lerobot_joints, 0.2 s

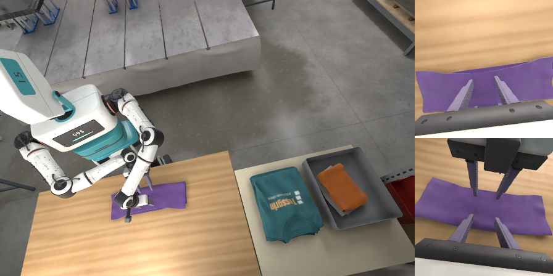R joints 80 -14 -106 87 -123 93 124, 409 98 48, 45 -16 -88, -32 -95 1, 62. L joints 92 15 -112 77 -81 72 42, 495 71 45, -5 2 -100, -31 -95 0, 61. Torso joints 380. Base. Camera 876 414 1154, -46 12 -88, 46 88 -12
{"right_j1.pos": 80.1, "right_j2.pos": -13.8, "right_j3.pos": -105.7, "right_j4.pos": 87.3, "right_j5.pos": -123.2, "right_j6.pos": 92.7, "right_j7.pos": 124.3, "right_grip.pos": 48, "left_j1.pos": 91.7, "left_j2.pos": 15.0, "left_j3.pos": -111.8, "left_j4.pos": 77.4, "left_j5.pos": -81.2, "left_j6.pos": 71.9, "left_j7.pos": 42.2, "left_grip.pos": 48, "t1.pos": 379.9, "forward.pos": 0.0, "left.pos": 0.0, "turn_left.pos": 0.0}

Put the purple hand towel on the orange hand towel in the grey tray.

{"right_j1.pos": 78.6, "right_j2.pos": -14.2, "right_j3.pos": -107.2, "right_j4.pos": 85.7, "right_j5.pos": -124.5, "right_j6.pos": 91.2, "right_j7.pos": 124.4, "right_grip.pos": 48, "left_j1.pos": 90.0, "left_j2.pos": 14.6, "left_j3.pos": -112.4, "left_j4.pos": 76.5, "left_j5.pos": -82.3, "left_j6.pos": 70.5, "left_j7.pos": 42.0, "left_grip.pos": 48, "t1.pos": 379.9, "forward.pos": 0.0, "left.pos": 0.0, "turn_left.pos": 0.0}
